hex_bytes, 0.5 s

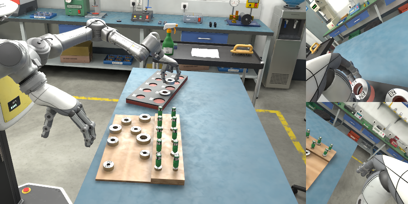R -207 433 638, 0 100 0, 99 0 -15, 104, tips 9 -10 133, 25 112 135, 7 113 135, -11 113 131. L 115 614 1459, 3 100 1, -93 3 -36, 46, tips 13 -19 134, 26 -80 136, 7 -82 136, -11 -47 60. Base. Camera 694, 2 46 89, 100 -3 0

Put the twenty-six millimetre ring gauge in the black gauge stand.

8008008008008008000008008008008008008008008008008008008007C47CE8257FB7F87F6B3B800800800800800800800800800800800800800800800
